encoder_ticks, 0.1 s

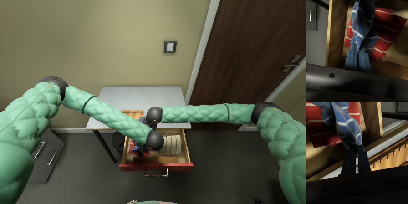R joints 61 33 -94 119 51 -60 -85, 564 76 817, 12 42 -90, 5 90 43, 7. L joints 75 24 -120 128 48 -102 106, 475 76 801, 31 40 -86, -5 -90 -43, 4. Torso joints 757. Base. Head 0 46. Camera 144 0 1516, 69 0 -72, 0 -100 0
2738,2423,980,3399,2632,1368,1077,7,2903,2326,684,3503,2590,892,3258,4,757,0,0,2048,2048,2570

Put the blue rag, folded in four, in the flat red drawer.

2732,2450,974,3403,2629,1385,1060,7,2890,2296,688,3478,2594,891,3265,0,756,0,0,2048,2048,2569
